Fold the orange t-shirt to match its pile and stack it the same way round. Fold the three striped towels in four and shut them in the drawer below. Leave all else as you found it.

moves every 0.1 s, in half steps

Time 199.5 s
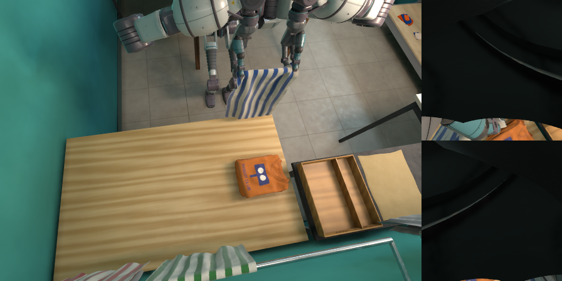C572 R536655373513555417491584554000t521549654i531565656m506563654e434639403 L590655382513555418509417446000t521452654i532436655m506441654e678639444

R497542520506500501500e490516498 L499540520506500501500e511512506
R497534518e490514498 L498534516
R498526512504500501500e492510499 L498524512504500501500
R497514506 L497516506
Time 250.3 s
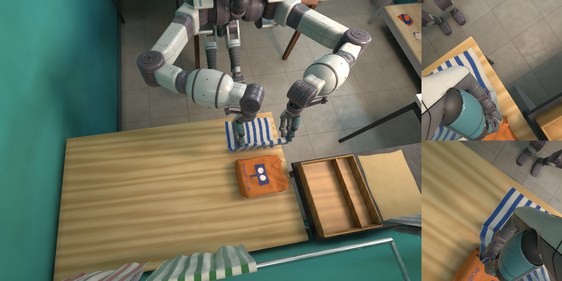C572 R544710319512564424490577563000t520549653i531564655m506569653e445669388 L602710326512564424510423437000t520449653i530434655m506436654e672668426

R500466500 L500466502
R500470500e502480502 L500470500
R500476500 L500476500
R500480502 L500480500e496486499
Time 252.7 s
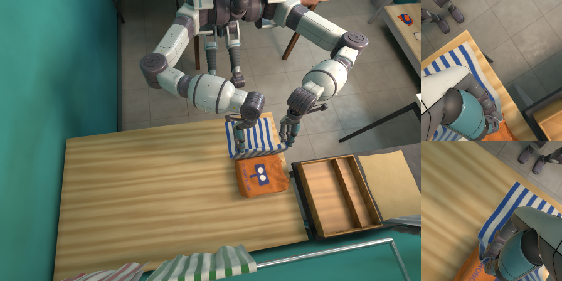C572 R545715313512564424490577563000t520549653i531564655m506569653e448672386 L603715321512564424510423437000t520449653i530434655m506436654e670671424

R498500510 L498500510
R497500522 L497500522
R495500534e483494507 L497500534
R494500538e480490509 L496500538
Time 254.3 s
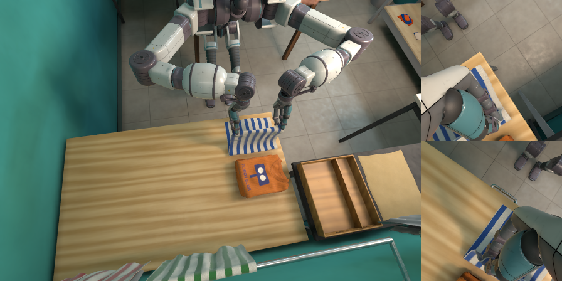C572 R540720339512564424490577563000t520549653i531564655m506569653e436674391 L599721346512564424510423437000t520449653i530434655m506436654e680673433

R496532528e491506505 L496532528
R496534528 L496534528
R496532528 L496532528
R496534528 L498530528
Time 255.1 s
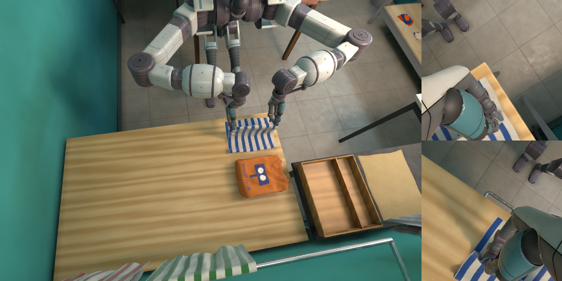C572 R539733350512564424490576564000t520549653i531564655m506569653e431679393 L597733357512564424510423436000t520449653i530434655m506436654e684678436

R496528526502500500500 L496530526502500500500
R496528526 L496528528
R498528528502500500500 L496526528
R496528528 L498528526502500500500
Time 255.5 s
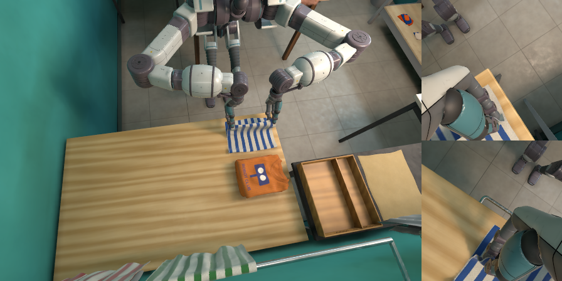C572 R538739355512565425490576564000t520549653i531564655m506569653e430682394 L597739362512565425510424436000t520449653i530434655m506436654e685681437

R496528528502500500500e495506503 L496528526
R496528528 L496528528504500501500
R495526532504500501500 L495524532
R495526534506500501500 L495526534504500501500
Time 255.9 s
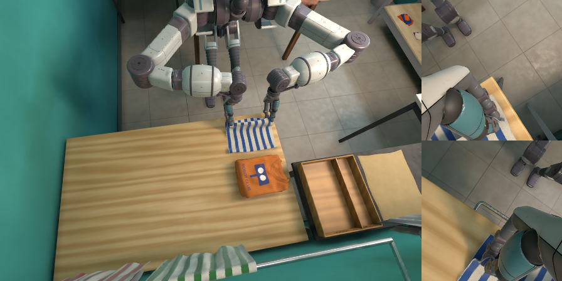C572 R537744361512566426490575565000t520549653i531564655m506569653e429684395 L596744368512566426510425435000t520449653i530434655m506436654e686683439

R493526529506500501500 L496526528506500501500
R495526521 L497528520
R499524508504500501500 L499524508506500501500
R500520498506500501500 L500518500
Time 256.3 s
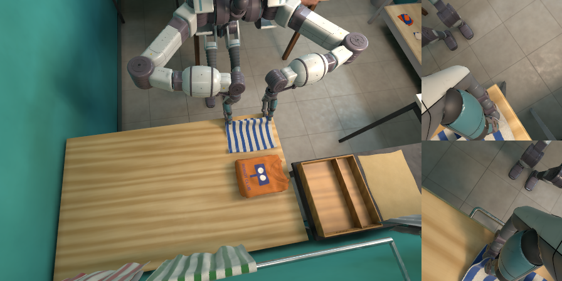C572 R536749365511568428489573568000t520549653i531564655m506569653e428686395 L595749372512569428511427432000t520449653i530434655m506436654e686686439

R501512494 L503510494
hold
L500500500
hold
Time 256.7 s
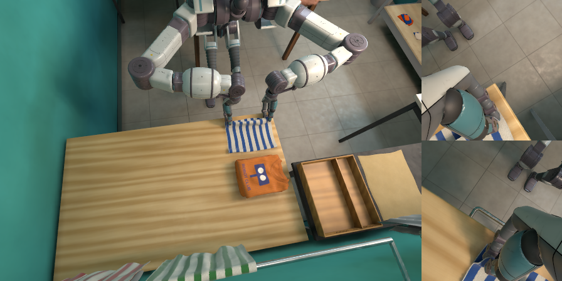C572 R536750364511570429489572569000t520549653i531564655m506569653e428687395 L595750371512569429511428432000t520449653i530434655m506436654e686687439

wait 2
Rt503516495i498487495 L500498498t503485495i500511496m501504498
R500496498t502506497i499496498m500503500 L500496498t502495497i500503498m500498499
R500494498t501495500i500508500m500507502 L500494498t501507500i500493500m500490500
R500494498t502490500i500511499m500508502 L500496498t501511500i499488500m500488500
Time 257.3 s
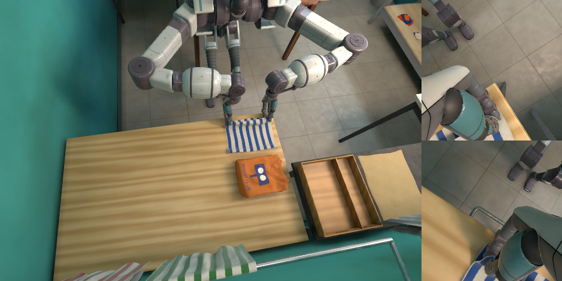C572 R536750364511570429489572569000t520548652i530566655m506572653e428687395 L595750371512569429511428432000t520450652i530433654m506433654e686686439

Rt502489501i500514500 L502496500t501513501i499489500m500489501e504490503
R498498500t501493501i500508500 L502498502t500507501i500494500m500495501
R493498503t500498500i500503500 L505498507
R489498506 L507498509
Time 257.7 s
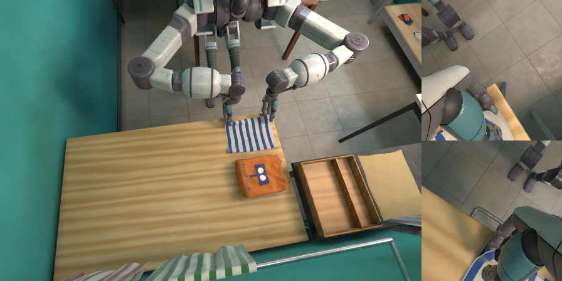C572 R536749364511570429489572569019t522538653i530578655m506577655e428687395 L596749371512569429511428432019t521462654i530422655m506422655e687685439

R486500510 L512500514
R484500514 L514500516
R480500513 L515500519
R478500513e477492515 L515498519
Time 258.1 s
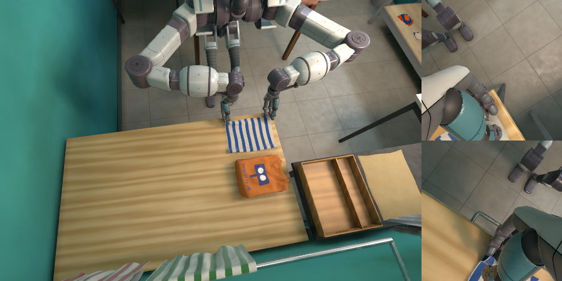C572 R533749366511569429489572569018t521539653i530577654m506577655e425687397 L598749374512569429511428432019t521462654i530422655m506422655e689685442

R477500515 L517498519
R477496515 L517498519
R477496515 L517498521
R478492513 L517494521
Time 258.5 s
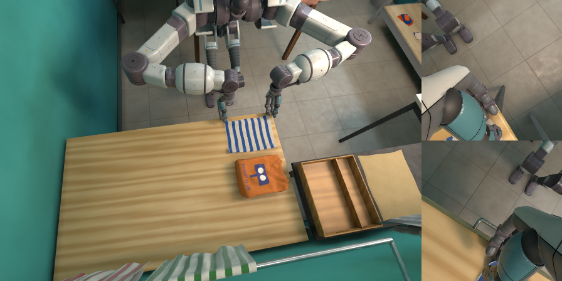C572 R528748369511569429489572569018t521538653i530577654m506577655e420686400 L602749378511569429511428432019t521462654i530422655m506422655e692685447

R480490513 L515488519
R482486509 L512486514
R491490507 L509490507
L504496503
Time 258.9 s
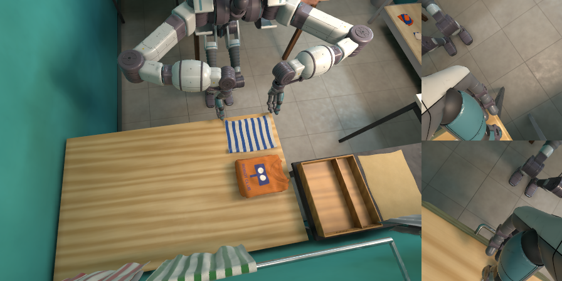C572 R524746372512569429489572568018t521538653i530577654m506577655e417685403 L604746382511569429511428432019t521462654i530422655m506422655e695684451

hold
R500500498
hold
hold
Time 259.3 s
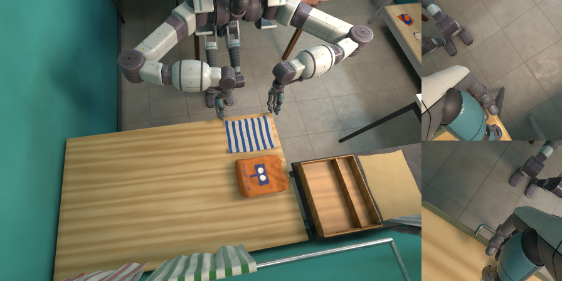C572 R525746371511570429489572569018t521538653i530577654m506577655e417685403 L604746382512569429511428432019t521462654i530422655m506422655e695684450

R503484492494500499500t500498500i500502500m500502500 L497484491496500499500m500499499
R507468483488500498500t500495500i500505500m500505500 L495468481490500498500t500504499i500496500m500496499
R513450472482500497500t500491500i500508500m500509500 L491450470482500497500t500507500i500493500m500492500
R513442466478500497500t500491500i500509500m500509500 L489444464478500497500t500510500i500490500m500490500e492474489
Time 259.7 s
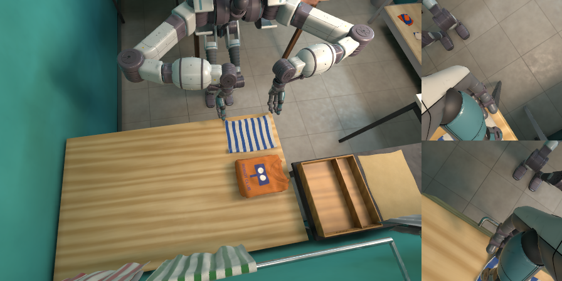C572 R526739367512563423490578562031t521532653i530584654m506584655e417683402 L603739377512563423510422438029t521466653i530417655m506417654e694682449

R516440460476500496500 L491440456476500496500e492470489
R515442456476500496500 L493442454476500496500
R516448452474500496500e509476495 L494446450474500496500
R516450450472500496500 L494450448474500496500
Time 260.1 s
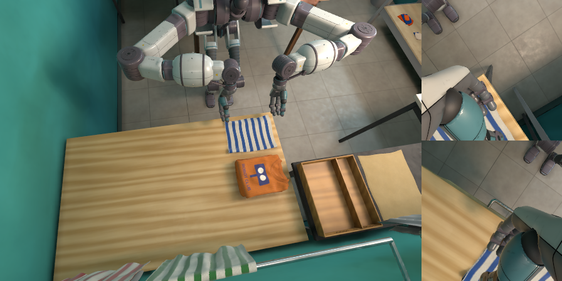C572 R529727358514549414492587548040t521528653i530588654m506588655e419679401 L602727367514549414507413452040t521472653i530412655m506411654e692677447

R516452448472500496500 L495452444472500496500
R515452444474500496500 L497452443472500498500
R516454440474500496500 L497454439472500496500
R516456438472500496500 L498456437472500496500e488488486
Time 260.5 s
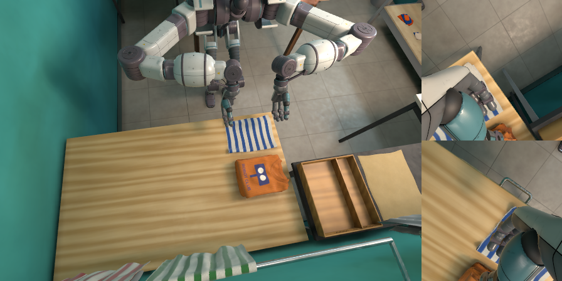C572 R533717346515532407495595532040t521528653i530588654m506588655e421676400 L601717355515532407505405468040t521472653i530412655m506411654e690676444

R518458438472500496500 L496460435472502496500
R516462436472500496500e513494492 L498462435472502496500
R516464434472500496500e513494492 L500462433474500496500
R516468434472498496500 L501466431474500496500
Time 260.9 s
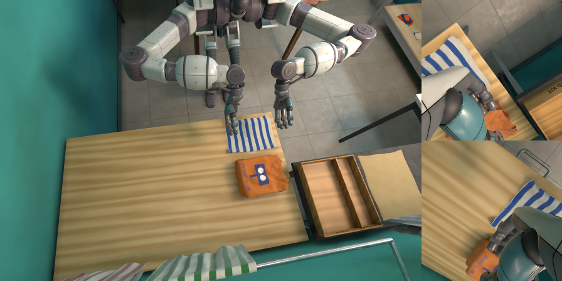C572 R536708332515514402498599514040t521528653i530588654m506588655e424675398 L601708341516515402502401486040t521472653i530412655m506411654e687674441

R514472433474498496500 L503470432472500496500
R513474431474500496500 L503474432472500496500
R515478429470500495500 L503478432470502495500
R515482429468500495500 L503482430468502495500e486514484
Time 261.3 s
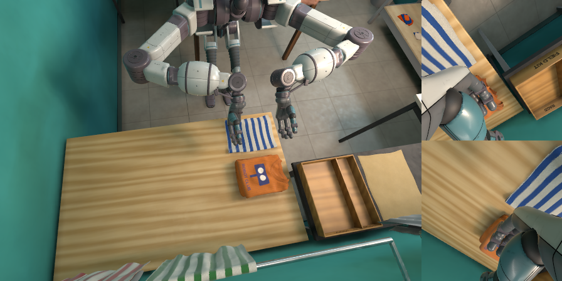C572 R539702318515495401501600495040t521528653i530588654m506588655e427677396 L601702327516495401499400505040t521472653i530412655m506411654e684676437

R515484429468498495500 L505484430468500495500
R513482429468498495500e520514489 L505482428468500495500
R513486427466500497500 L505484428468502495500
R514486425466500495500 L508488426466502495500
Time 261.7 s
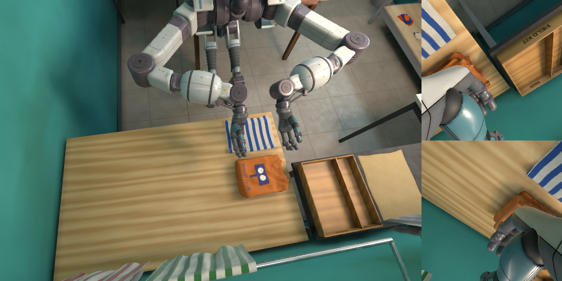C572 R542697304515473405504596473040t521528653i530588654m506588655e431680394 L603696313515473405496404526040t521472653i530412655m506411654e681680433

R516490424468498495500 L508490426466500495500
R512490421468498495500 L508492424468500495500
R512492421468500495500 L506492422468502495500e475530476
R514496425468500495500 L508496424468502495500e473530476
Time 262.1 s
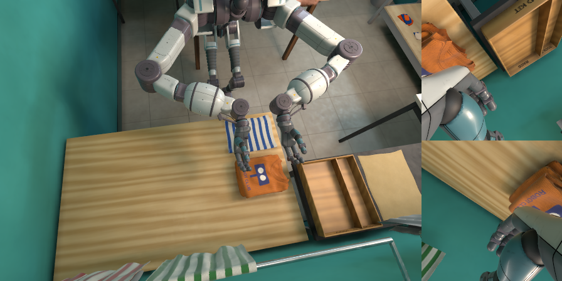C572 R545693288513453413508588453040t521528653i530588654m506588655e437687390 L604693297514452413493412547040t521472653i530412655m506411654e676686428

R512498437474500498500 L508500438474500496500
R509502453480498499500 L505502454482500497500
R504500474 L504500476490502498500
L501500492
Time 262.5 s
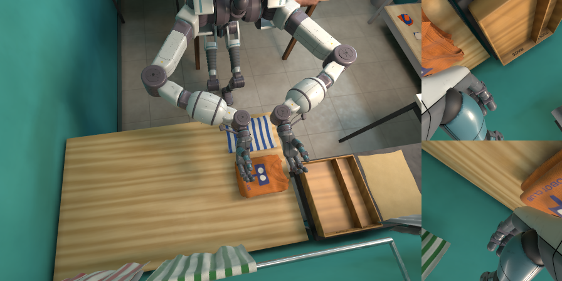C572 R547693280513443419509582444040t521528653i530588654m506588655e442692388 L605693289513443419491418557040t521472653i530412655m506411654e672690424

hold
R500500502500500500500
hold
hold
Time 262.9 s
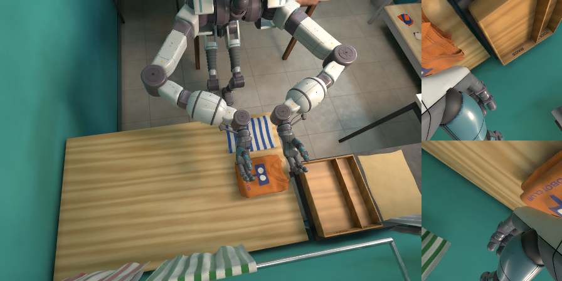C572 R547693280513443419509582443040t521528653i530588654m506588655e442692388 L605693289513443419491418557040t521472653i530412655m506411654e672691425

hold
R500500500
hold
R500502498
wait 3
B500499500
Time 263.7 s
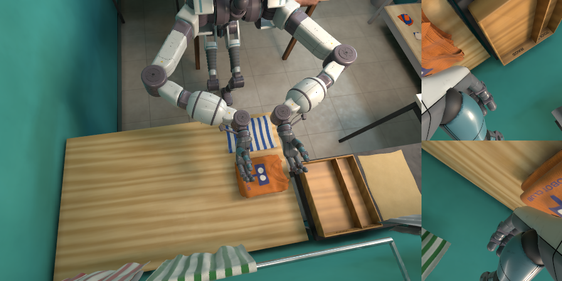C572 R547693280513443419509582443040t521528653i530588654m506588655e442692388 L605693289513443419491418556040t521472654i530412655m506411654e672691425

B501496500
R498500500 B502492500
B504488500
B505484499
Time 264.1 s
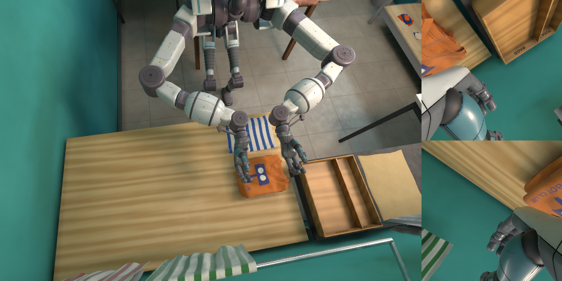C572 R544693279513443419509582443040t521528653i530588654m506588655e439692387 L602693288513443419492418557040t521472654i530412655m506411654e670691423

B506480499
B506476499
B507472500
B508469500
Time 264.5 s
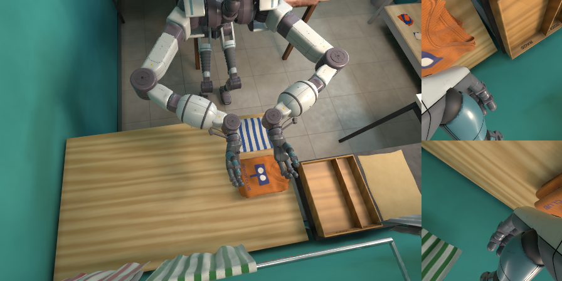C572 R534693274513443419509582443040t521528653i530588654m506588655e430692383 L592693284513443419492418557040t521472654i530412655m506411654e661691419

B509466500
B510464499
B510462499
B511461499
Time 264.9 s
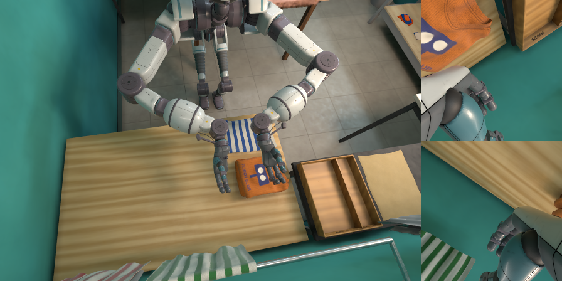C572 R519693268513443419509582443040t521528653i530588654m506588655e417692377 L578693277512443419492418556040t521472653i530412655m506411654e647691413

B511459499
B511459499
B511458499
B511459499
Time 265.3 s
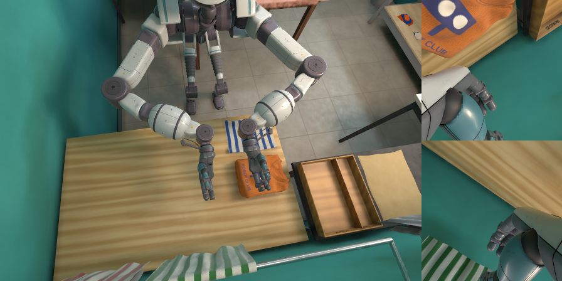C572 R503693261513443419508582443040t521528653i530588654m506588655e401692371 L561693270512443419492418557040t521472654i530412655m506411654e631691406

B511459499
B511460499
B511462499
B510464499
